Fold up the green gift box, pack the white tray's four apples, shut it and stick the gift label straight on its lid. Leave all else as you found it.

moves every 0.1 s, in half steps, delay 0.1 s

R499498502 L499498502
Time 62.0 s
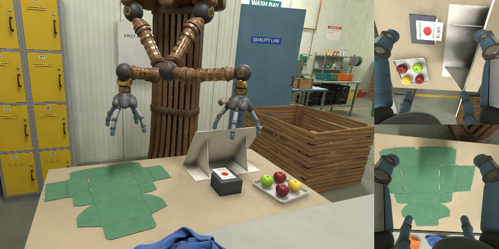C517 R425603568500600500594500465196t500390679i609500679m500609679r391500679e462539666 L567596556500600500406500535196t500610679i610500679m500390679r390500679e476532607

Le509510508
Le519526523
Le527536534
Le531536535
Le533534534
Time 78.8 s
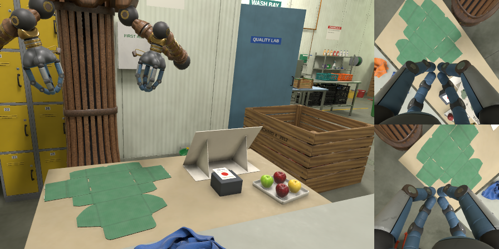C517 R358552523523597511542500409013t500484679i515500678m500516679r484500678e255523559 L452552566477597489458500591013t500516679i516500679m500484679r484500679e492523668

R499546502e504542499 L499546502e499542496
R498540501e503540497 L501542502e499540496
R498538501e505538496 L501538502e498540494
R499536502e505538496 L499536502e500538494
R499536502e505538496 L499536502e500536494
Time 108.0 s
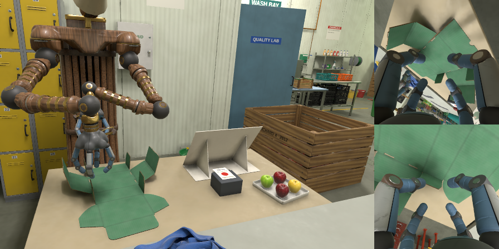C517 R408632499501600501513501401072t500454679i546500679m500546679r454500679e309564537 L380623569522583449461556573072t500546679i546500679m500454679r454500678e464592624

R507558496 L442548494493500492500e453430418
R501564502 L468564497496500495500e471454452
R501566504 L487570500e490488486
R501562502 L497568503e503512510
R501564504 L501568504e507522517
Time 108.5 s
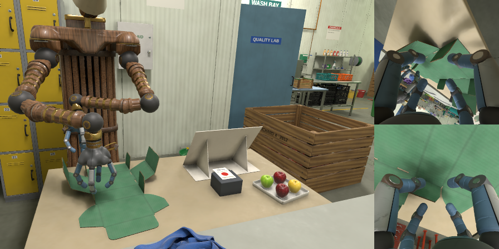C517 R409650497499600500513500401072t500454679i546500679m500546679r454500679e314570540 L369638567529578445464562570072t500546679i546500679m500454679r454500678e451578604

R501558504 L501562504e507520517
R499534502 L501536504
hold
hold
hold
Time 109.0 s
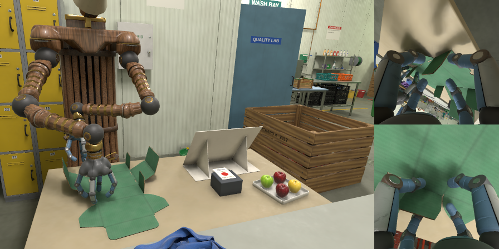C517 R409660497500600500513500401072t500454679i546500679m500546679r454500679e316575543 L369649567528579445464562570072t500546679i546500679m500454679r454500678e451582607

hold
hold
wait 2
R501512502 L506498492
R502526501 L511498482
R502528501 L511498480
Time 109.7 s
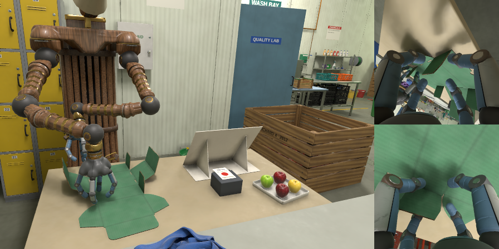C517 R409661497500600500513500401072t500454679i546500679m500546679r454500679e316575543 L369649567528579445464562570072t500546679i546500679m500454679r454500678e452582607

R499522502 L508498485
R497512503 L505498490
R497512503500502500500 L504498493
Ri501501501 L504494491e510490497
L505488490502500501500e511484495
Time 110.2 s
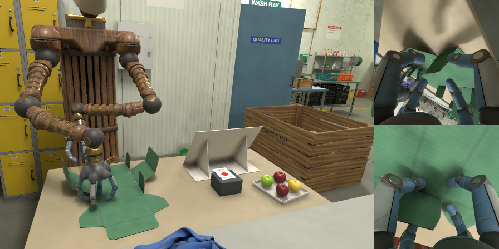C517 R409664497501600500512500401072t500455678i545499678m500546678r454500679e317577544 L371649562528579445464562570072t500546679i546500679m500454679r454500678e454580608

Rm500500501 L509482487
Rt500499501i501502501 L511476482502500501500
L514474477505500503500t500498499
L517474472505500503500
Rm500500501 L520476469505500503500t500496499
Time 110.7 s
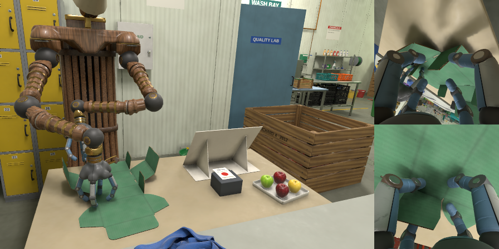C517 R409664497501600500512500401072t500455679i545499679m500546678r454500679e317577544 L373644558526581448463558573075t500548679i546500679m500454679r454500678e457577607

L522476462505500503500t500495499e521476500
L526480455507500504500e521474500
Ri502503500 L528486452510498505500t500494499e522478504
Rm500500501 L531494449512498507500e518484505
L532500447512500507500t500497500e518486505
